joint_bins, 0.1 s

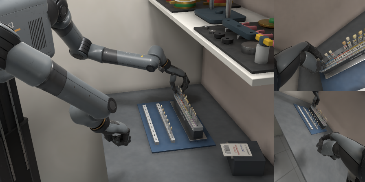R joints 92 47 -120 103 -118 9 -145, 442 -18 157, 1 0 -100, 46 89 0, 0, tips 36 77 95, 30 110 121, 6 41 65, -13 37 59. L joints -10 38 8 87 19 -47 34, 467 598 101, 4 2 -100, -81 -58 -5, 24, tips 23 -29 124, 25 -64 125, 6 -76 125, -15 -76 121. Torso joints 877. Base. Camera 890 -783 804, -38 81 -44, 91 41 -4

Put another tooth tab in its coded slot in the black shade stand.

128 128 128 128 128 128 128 0 128 128 128 128 128 128 128 128 128 128 128 128 126 130 130 134 130 123 128 64 128 128 128 128 128 128 128 128 128 128 128 128 128 128 128 128
